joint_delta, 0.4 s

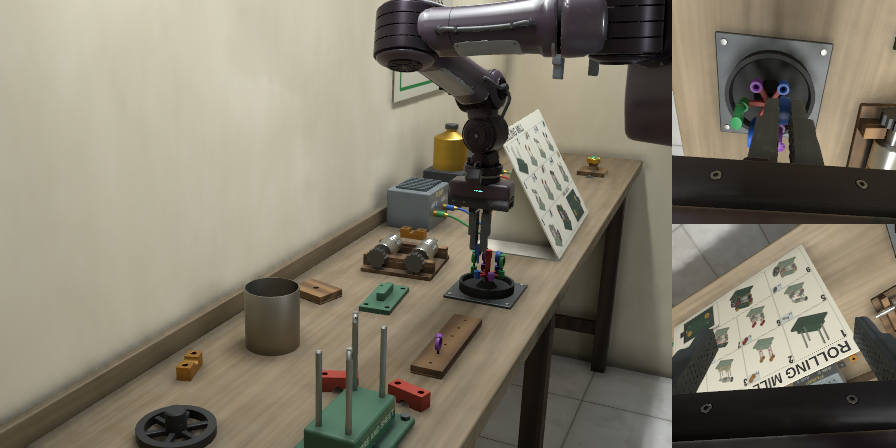R joints 143 40 -127 110 -79 36 150, 448 -213 398, 0 0 -100, 0 100 0, 110. L joints 86 35 -112 110 -69 -11 99, 391 122 104, 0 0 -100, 90 44 0, 8. Torso joints 817. Base. Camera -541 1198 554, 75 -59 -28, -62 -79 1

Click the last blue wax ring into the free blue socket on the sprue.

L477493490479520483484492 B500500500
